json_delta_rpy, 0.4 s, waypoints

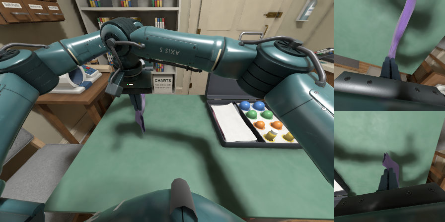R 413 139 174, 13 3 -99, -16 99 1, 2. L 588 168 172, 13 2 -99, -17 99 -1, 2. Base. Head 6 40. Camera 114 9 416, 76 7 -65, 10 -100 0

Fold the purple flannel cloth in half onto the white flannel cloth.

{"right": {"position": {"x": -0.9, "y": -0.4, "z": -0.2}, "rotation": {"roll": 0.0, "pitch": 0.2, "yaw": -0.1}, "grip": 0.03}, "left": {"position": {"x": 0.3, "y": -0.4, "z": -0.2}, "rotation": {"roll": 0.1, "pitch": -0.2, "yaw": 0.0}, "grip": 0.01}, "base": {"forward": 6.5, "left": -48.1, "turn_left": -1.0}}
